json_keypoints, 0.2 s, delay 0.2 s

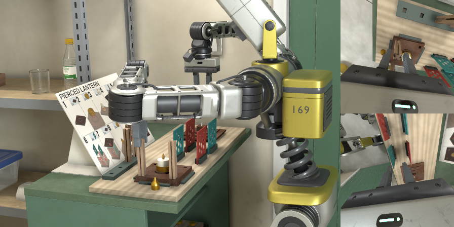R 319 -185 1074, 0 0 -100, 100 5 0, 29. L 389 149 993, 0 0 -100, 4 -100 0, 34. Base. Camera -365 1546 1440, 41 -88 -23, -91 -42 -4
{"right": {"points": [319.7, -184.4, 1194.4, 295.1, -185.8, 1074.4, 343.8, -183.6, 1074.4]}, "left": {"points": [389.1, 149.3, 1112.5, 390.3, 122.0, 992.6, 388.0, 175.5, 992.4]}, "base": [0.0, 0.0, 0.000]}

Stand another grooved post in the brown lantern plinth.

{"right": {"points": [319.6, -184.4, 1194.2, 295.1, -185.8, 1074.2, 343.7, -183.5, 1074.1]}, "left": {"points": [417.8, 118.5, 1169.9, 418.6, 91.3, 1050.0, 416.3, 144.8, 1049.8]}, "base": [-0.1, 0.0, 0.000]}
